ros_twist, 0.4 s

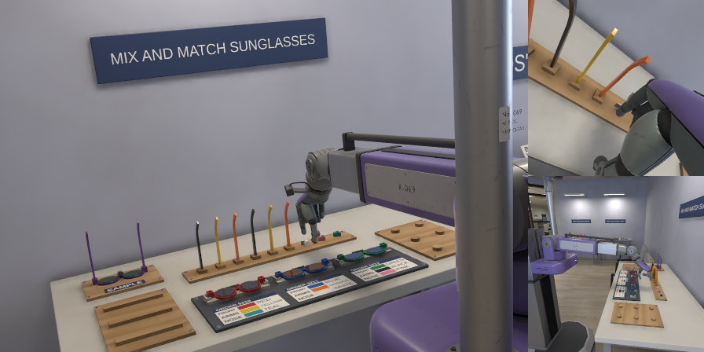R 753 -23 63, -3 0 -100, 99 -12 -3, 35, tips 15 13 122, 15 89 122, 6 37 87, -8 31 78, -18 32 70. Base. Camera -443 560 534, 91 -36 -22, -39 -92 -10

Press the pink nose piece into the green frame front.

twist: {linear: {x: 0.168, y: -0.151, z: -0.013}, angular: {x: 0.00, y: -0.04, z: -0.21}}
gripper: {position: 0.021}
thumb: {thumb_x: 0.000, thumb_y: 0.011, thumb_z: 0.000}
index: {index_x: 0.000, index_y: -0.035, index_z: 0.001}
middle: {middle_x: 0.000, middle_y: 0.000, middle_z: 0.000}
ring: {ring_x: 0.000, ring_y: 0.000, ring_z: 0.000}
little: {little_x: 0.000, little_y: 0.000, little_z: 0.000}
cmd_vel: {linear: {x: 0.000, y: 0.000}, angular: {z: 0.000}}
